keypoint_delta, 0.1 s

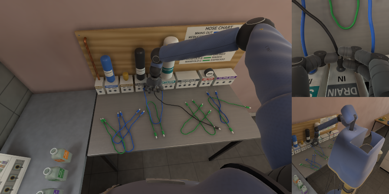R 54 796 696, -2 99 16, -100 -3 6, 3, tips 0 -16 158, 15 3 160, -15 15 161. Base. Head -9 51. Camera 884, 0 78 63, 100 0 0

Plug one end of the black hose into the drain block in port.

R499499507495501500504501500t500520487i500485489m500481489 B500500500 E500500
